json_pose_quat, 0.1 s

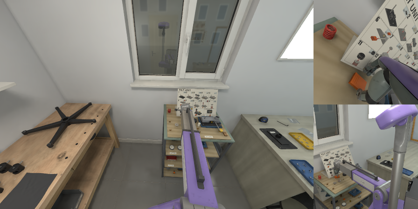R 758 -319 53, -8 -11 -99, 82 -57 0, 46, tips 15 17 122, 23 78 123, 7 78 123, -8 31 78, -18 33 70. Base. Camera 42 150 798, 79 -18 -59, -23 -97 0
{"arm": {"position": [0.758, -0.319, 0.053], "rotation": [0.031, 0.883, 0.464, -0.060], "gripper": 0.046, "thumb": [0.015, 0.017, 0.122], "index": [0.023, 0.078, 0.123], "middle": [0.007, 0.078, 0.123], "ring": [-0.008, 0.031, 0.078], "little": [-0.018, 0.033, 0.070]}, "base": [0.000, 0.000, 0.000]}

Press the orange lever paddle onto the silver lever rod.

{"arm": {"position": [0.757, -0.320, 0.041], "rotation": [0.031, 0.884, 0.464, -0.060], "middle": [0.007, 0.077, 0.123], "ring": [-0.008, 0.031, 0.077]}}
